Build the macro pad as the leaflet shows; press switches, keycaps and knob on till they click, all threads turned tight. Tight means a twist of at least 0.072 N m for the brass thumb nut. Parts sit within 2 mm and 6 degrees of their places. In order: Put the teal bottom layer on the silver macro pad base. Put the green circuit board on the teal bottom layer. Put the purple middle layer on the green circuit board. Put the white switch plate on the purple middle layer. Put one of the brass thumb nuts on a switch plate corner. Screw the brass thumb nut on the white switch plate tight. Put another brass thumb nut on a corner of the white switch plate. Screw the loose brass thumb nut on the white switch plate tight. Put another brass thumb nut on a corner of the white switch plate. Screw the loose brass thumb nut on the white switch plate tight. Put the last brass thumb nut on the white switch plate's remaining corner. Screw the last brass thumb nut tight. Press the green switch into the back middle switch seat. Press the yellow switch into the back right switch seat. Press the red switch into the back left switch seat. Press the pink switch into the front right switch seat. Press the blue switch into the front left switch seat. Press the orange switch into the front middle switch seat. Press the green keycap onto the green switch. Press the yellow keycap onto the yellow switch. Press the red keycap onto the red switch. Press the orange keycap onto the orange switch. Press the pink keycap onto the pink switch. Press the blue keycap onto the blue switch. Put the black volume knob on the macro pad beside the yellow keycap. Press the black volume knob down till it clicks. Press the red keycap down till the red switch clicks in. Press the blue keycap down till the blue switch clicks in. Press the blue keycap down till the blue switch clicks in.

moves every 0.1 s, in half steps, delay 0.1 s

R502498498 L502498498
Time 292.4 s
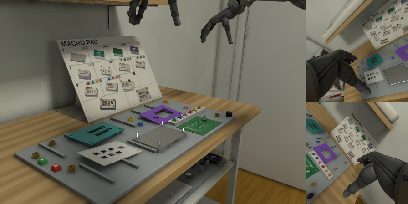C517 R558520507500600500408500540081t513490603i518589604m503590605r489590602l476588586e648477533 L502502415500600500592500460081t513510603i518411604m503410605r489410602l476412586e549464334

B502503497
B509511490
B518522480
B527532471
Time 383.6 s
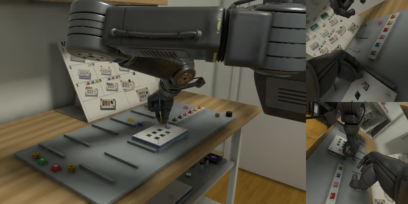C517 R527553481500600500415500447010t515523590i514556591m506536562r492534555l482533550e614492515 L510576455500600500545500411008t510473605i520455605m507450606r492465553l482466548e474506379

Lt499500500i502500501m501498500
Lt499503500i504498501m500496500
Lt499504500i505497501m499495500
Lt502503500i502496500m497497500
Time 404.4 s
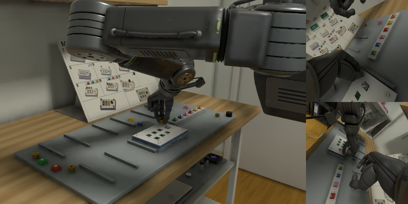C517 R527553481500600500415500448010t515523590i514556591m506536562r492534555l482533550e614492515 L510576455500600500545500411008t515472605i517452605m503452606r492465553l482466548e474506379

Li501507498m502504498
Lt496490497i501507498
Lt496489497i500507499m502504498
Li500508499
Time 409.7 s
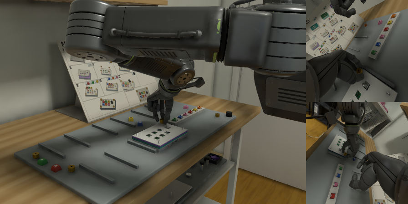C517 R527553481500600500415500447010t515523590i514556591m506536562r492534555l482533550e614492515 L510576454500600500545500411017t514477604i522447605m502447605r492465552l482466547e473506379

Lt502496500i497501500m499504500l501501501
Lt499492499i497505499m503506499r500500501
Lt498488498i498509499m504508498
Lt495490498i499509498m504505499l500500501
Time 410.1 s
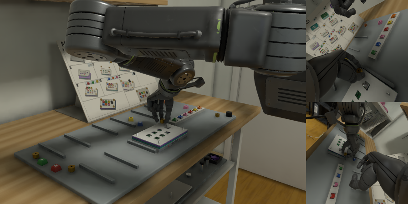C517 R527553481500600500415500447010t515523590i514556591m506536562r492534555l482533550e614492515 L510576454500600500545500411012t518474604i518447605m500451605r492465553l482466548e473506379

Lr500500501
Li500507498m502502499
Lt496492497m502502498
Lt496491497i501508498m502502498
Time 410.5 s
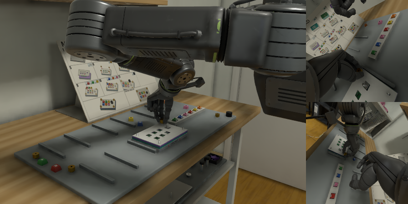C517 R527553481500600500415500447010t515523590i514556591m506536562r492534555l482533550e614492515 L510576454500600500545500411008t515472604i517451605m504453606r492465554l482466549e473506379

Li501508498m502502498
Lt497490497i501508498m502503498
Lt497489497i500508498m502503498
Li500508498
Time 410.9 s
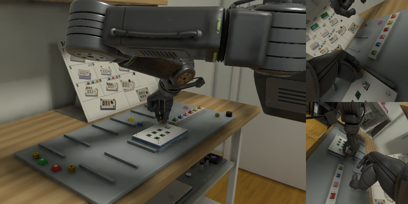C517 R527553481500600500415500447010t515523590i514556591m506536562r492534555l482533550e614492515 L510576454500600500545500411008t511472604i520453605m507450605r492465555l482466549e473506379

Lt498500500i502502500m502499500
Lt498503500i504499500m501496500
Lt498505500i504497500m500495500
Lt500504500i503497500m498496500
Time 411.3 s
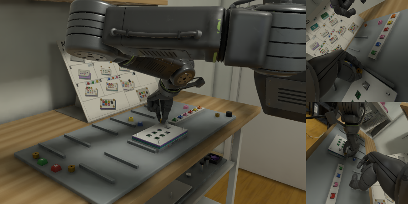C517 R527553481500600500415500447010t515523590i514556591m506536562r492534555l482533550e614492515 L510576454500600500545500411009t508473604i523455605m509448605r492465555l482466549e473506379

Lt504503500i500495500m495499500
Lt509501500i496494500m492503500
Lt510500500i493493500m492505500
Lt507498500i494496500m495506500
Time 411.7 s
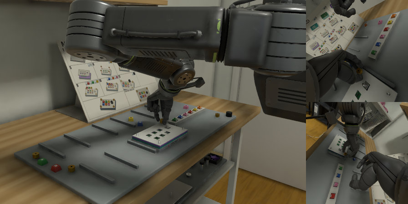C517 R527553481500600500415500447010t515523590i514556591m506536562r492534555l482533550e614492515 L510576454500600500545500411017t511477604i524450605m504445605r492465555l482466549e473506379

Lt502494499i496502500m500506499
Lt499489498i497508499m503507498
Lt498487497i498509498m504507498
Lt496492498i499508498m503504499
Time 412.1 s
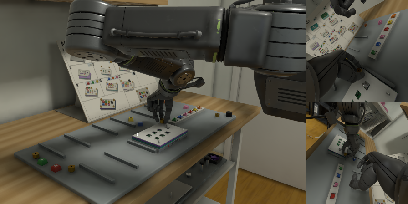C517 R527553481500600500415500447010t515523590i514556591m506536562r492534555l482533550e614492515 L510576454500600500545500411009t517472604i518449605m501453605r492465555l482466549e473506379

Lm502502499
Lt496492498
Lt496491497i501507498m502502499
Lt496491497i501508498
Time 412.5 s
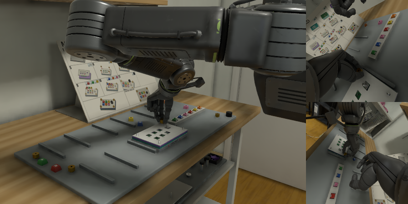C517 R527553481500600500415500448010t515523590i514556591m506536562r492534555l482533550e614492515 L510576454500600500545500411008t515472604i517451605m504453605r492465555l482466549e473506379

Lt496490497i501508498m503502498
Li501508498
Lt497489497i500508498m502503498
hold
